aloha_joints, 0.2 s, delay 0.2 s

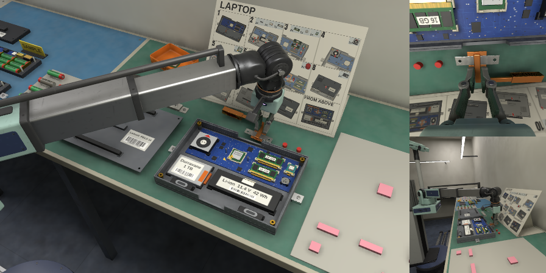R joints 45 91 204 204 3 -94 -44, 661 -602 28, 0 7 -100, 2 100 7, 11. Torso joints 576. Base. Camera -59 -847 820, 58 35 -74, 46 -88 -6
[0.791, 1.586, 0.204, 0.204, 0.050, -1.633, -0.773, 0.11, 0.576, 0.000, 0.000, 0.000]

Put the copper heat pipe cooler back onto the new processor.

[0.807, 1.638, 0.187, 0.187, 0.025, -1.663, -0.789, 0.00, 0.576, 0.000, 0.000, 0.000]
